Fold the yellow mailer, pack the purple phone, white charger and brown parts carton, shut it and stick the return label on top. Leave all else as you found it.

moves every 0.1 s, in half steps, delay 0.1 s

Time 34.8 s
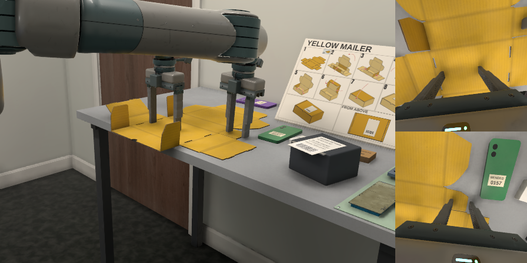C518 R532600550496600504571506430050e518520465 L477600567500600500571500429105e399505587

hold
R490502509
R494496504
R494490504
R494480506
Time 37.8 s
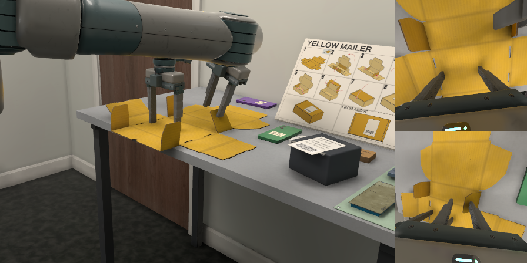C518 R512588569475594524567535434050e515521469 L477600567500600500571500429105e399505587

R477550522
R485540512
R494524504
R500508500
R508482490
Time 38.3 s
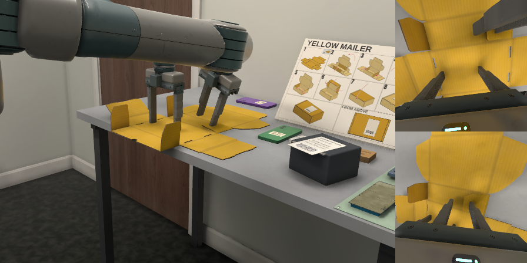C518 R509595572476594524567534434050e512525472 L477600567500600500571500429105e399505587

R520460479
R539442463
R551438446
R554452426496500499500
R553464410493500495500
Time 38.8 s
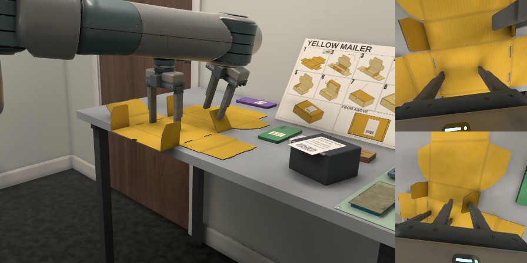C518 R517585564476594524567534434050e518520464 L477600567500600500571500429105e399505587

R547480391489500490500e540472417
R539490376486500486500e540472410
R532500367484500486500e537472401
R527510363482500485500e531480405
R523522364481500483500e525492411
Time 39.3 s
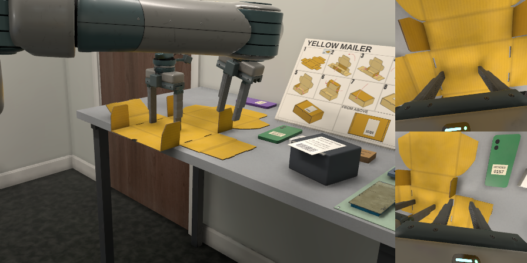C518 R525583539486598516569521431050e527514444 L477600567500600500571500429105e399505587

R521532369481498483500e519498416
R518542383482498485500e514502431
R515542403485500488500e509506444
R509530439
hold
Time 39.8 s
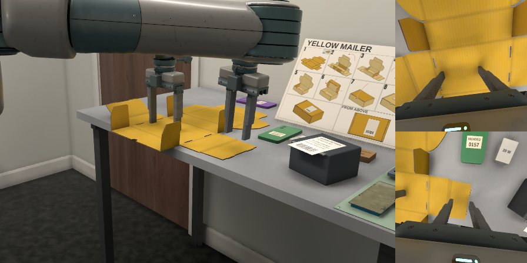C518 R529591516496600505571507430050e530514428 L477600567500600500571500429105e399505587

R499506491
R499500497498500499500
hold
hold
R496524505 L498522499
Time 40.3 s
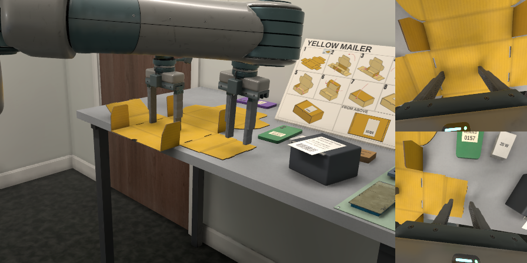C518 R529591514496600504571505429050e530514427 L477600567500600500571500429105e399505587

R492548506 L498524499
R489556507
R491542507
R490524511
R489510513
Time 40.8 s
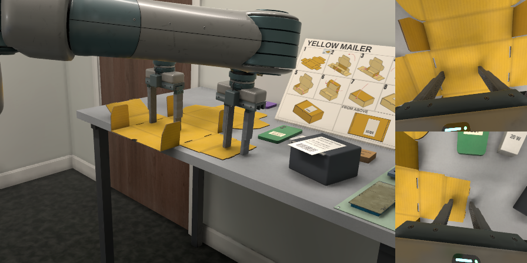C518 R528600516496600504571505429050e529519429 L477600567500600500571500429105e399505587

R488504511
R490502509
R491496507
R494488504
R496476505501500503500
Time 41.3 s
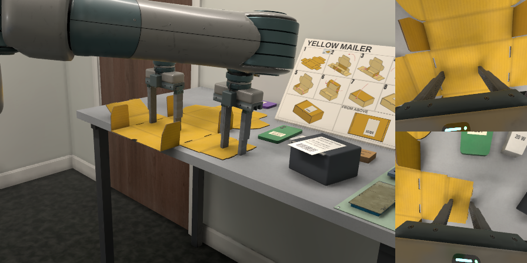C518 R526600517497600504571505429051e529519431 L477600567500600500571500429105e399505587

R494464506505500504500
R490454509511500510500
R487448512517500517500
R483448517522500523500
R477452522524500523500
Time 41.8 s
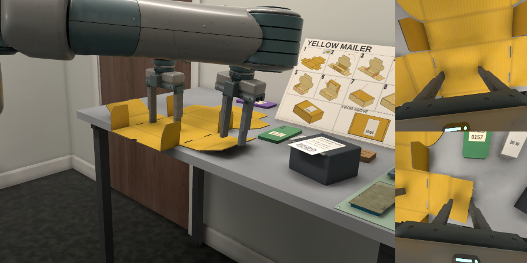C518 R526592518491599509570513430052e530517428 L477600567500600500571500429105e399505587

R474458525526500524500
R470464530524498523500
R467468533519498519500
R461474537514498515500
R458484540508500507500
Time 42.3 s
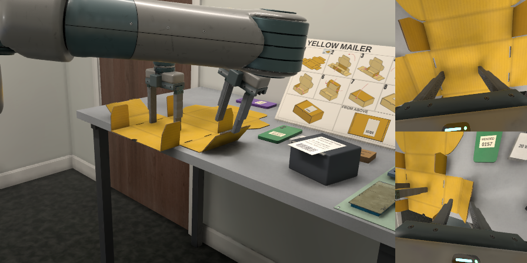C518 R521582523476594524567534434051e530517422 L477600567500600500571500429105e399505587

R458490540500500500500
R464484536494500494500e496480547
R463474527489500488490e496464554
R442470503494502475500e500458525 Le502518501
R415474476499504460500 L496524501
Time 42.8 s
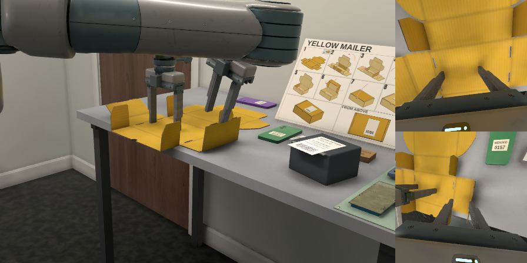C518 R512578529482596520568527432041e530512430 L477600567500600500571500429105e399505587

R391482453504506446500
R375490441506506441500
R372500442506506447500
R381512447505504462500
R413516463504502478500
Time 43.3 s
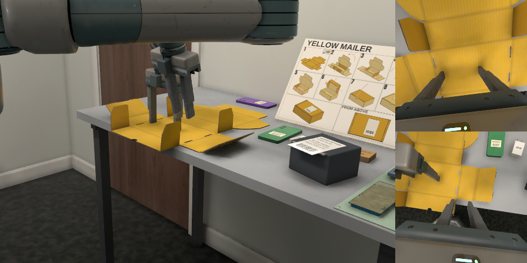C518 R490576519518595524571504430040e529506434 L477600567500600500571500429105e399505587

R450512478
hold
R494502498
hold
hold
R504522508
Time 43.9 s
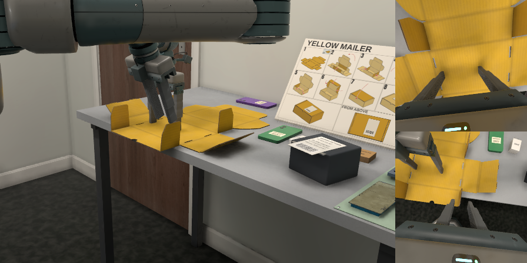C518 R482578515524594525571500430040e527507441 L477600567500600500571500429105e399505587

R509544516
R514560520
R515560518
R511542512
hold
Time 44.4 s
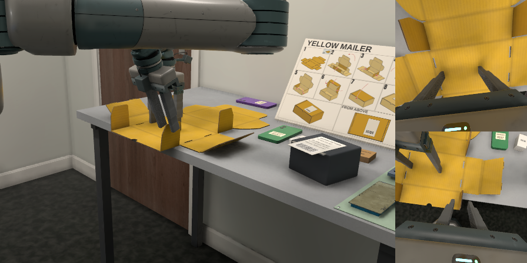C518 R484587518524594524571500429040e527514442 L477600567500600500571500429105e399505587

hold
R499500502500500500460
hold
hold
hold
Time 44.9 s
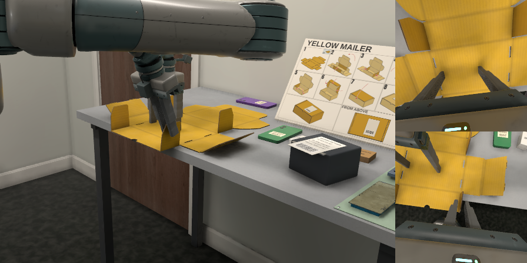C518 R484589518524594524571500430006e527514442 L477600567500600500571500429105e399505587

hold
R504498499496500501500
R508492507492500504500
R518488515487500508500
R527482525483500511500
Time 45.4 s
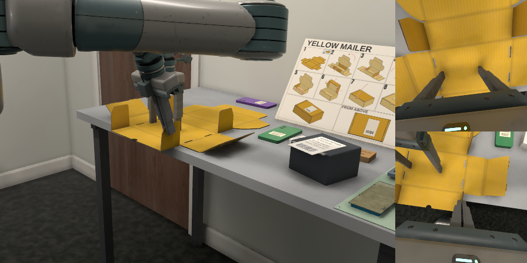C518 R484588519521595523571501430002e527514442 L477600567500600500571500430105e399505587

R536480532483502513500 L496524501499502502500
R539480539484502516500
R540486542484502516500
R538492543486504516500
R540502544486504516500e489494536
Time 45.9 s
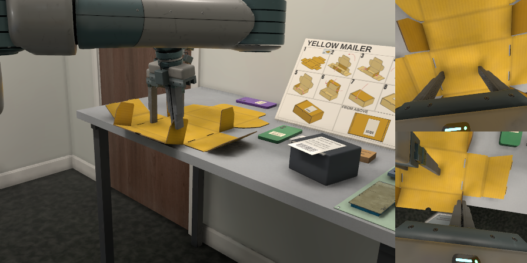C518 R490586524509599509572500431003e526511445 L478600567500600500572500431106e399505587

R542510544486504516500e485502541 Le503512499
R540520544484504516500
R537528540484504516500
R532538537483504513500
R529544532483504513500
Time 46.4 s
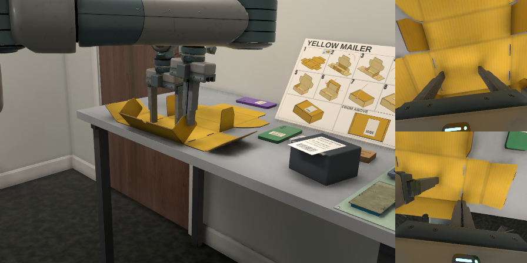C518 R497587531494600495572501431003e523511454 L478600567501600501572500431106e399505587

R524552528482504515500
R520556522485502514500
R512552515485502512500
R506544508491502507537
R501534503
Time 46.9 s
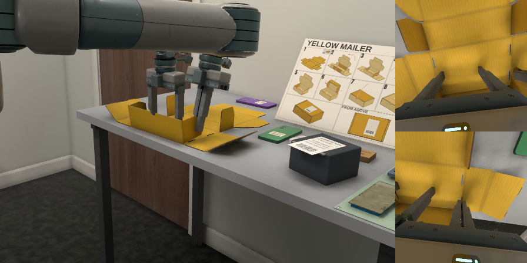C518 R502593537481596481571500430002e517517466 L478600567501600501572500431106e399505587

hold
R502504501503500497500
R503494503504500495500
R517482517513500488500
R535468534523500476500 L491524497
